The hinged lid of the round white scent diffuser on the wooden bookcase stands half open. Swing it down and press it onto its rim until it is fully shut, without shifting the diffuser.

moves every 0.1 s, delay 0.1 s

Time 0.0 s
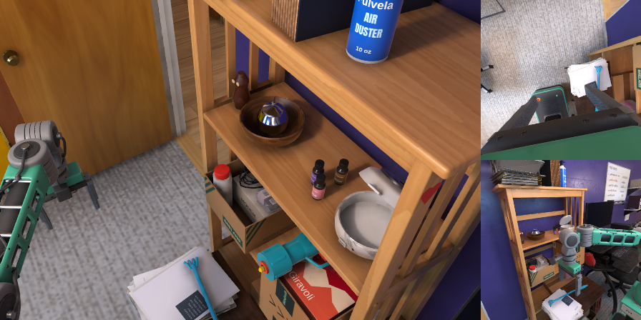C546 R393731422500600500585500552110e394672330

hold
R500497500
R500491500e500491500
R500484500e500483500
R500476500e500479500
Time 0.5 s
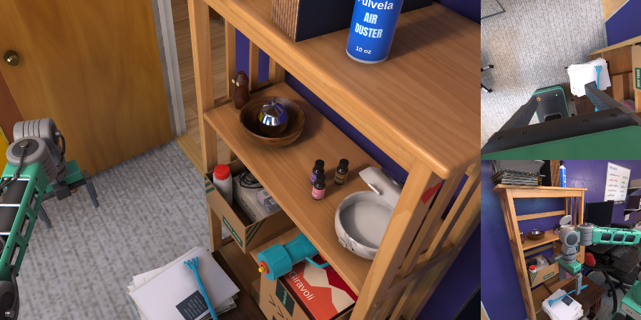C546 R393729422500600500585500552110e394670330

R500474500e500479500
R500475500e500478500
R500477500e500478500
R500478500e500478500
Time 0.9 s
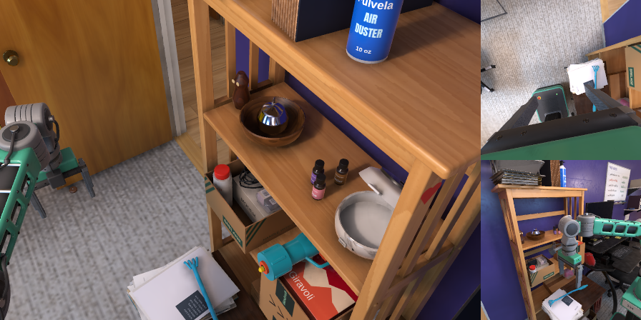C546 R393717422500600500585500552110e394661330

R500479500e500479501
R500481501e501480501
R500487501e501482500
hold
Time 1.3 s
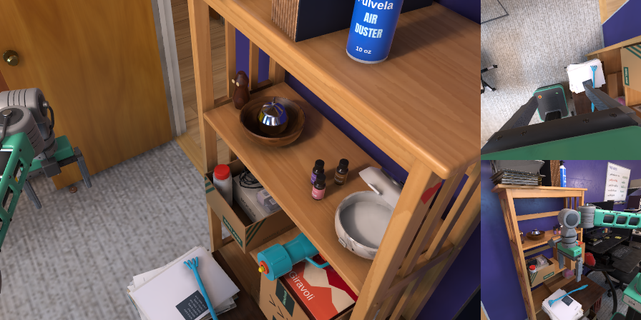C546 R393709422500600500585500552110e394651330

hold
R500500499
hold
hold
R506497498502502500460
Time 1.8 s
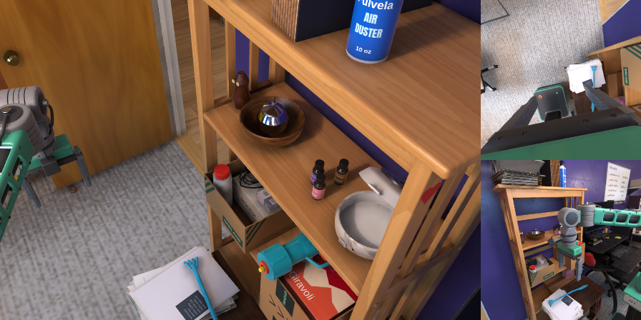C546 R393708422500600500585500552110e394649330

R514493495503505501460
R527487489506509501460
R536482486509512501460
R542479483510514500460
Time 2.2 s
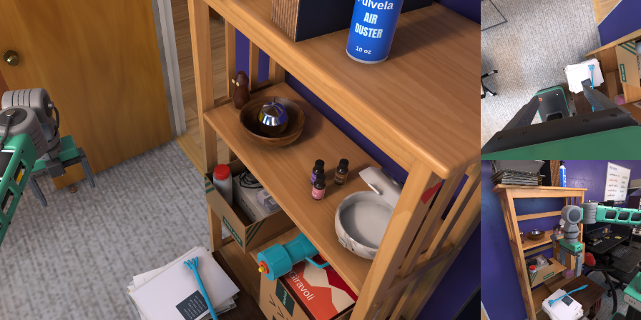C546 R399706420499600505589498546098e396647324

R544478484511516499460
R544479485510516499460
R546479485510516499460
R546479485510516498460
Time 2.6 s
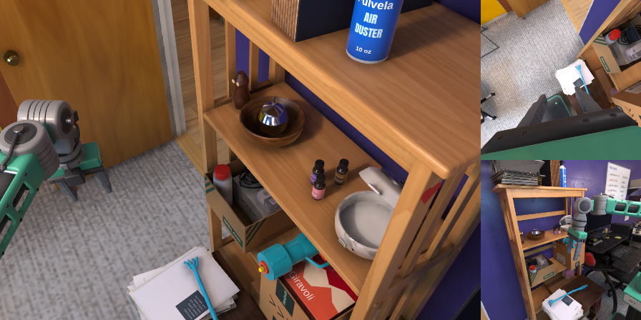C546 R417697413502598521597493524062e396642309

R546479486510516497460
R546480486510516497460
R547481486510516496465
R547481486509516496500
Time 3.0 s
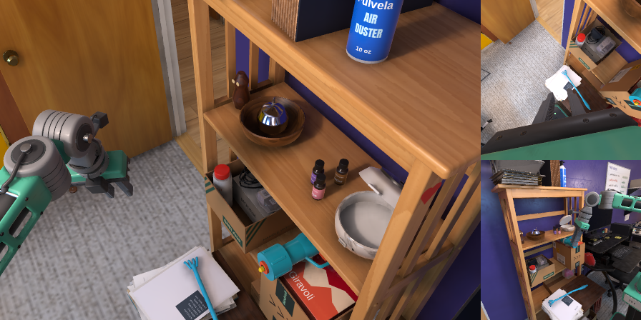C546 R436688407511593534599489499026e395641299

R547481487509516496500
R549481488510516496500
R551481487510516495500
R551481487510516495500
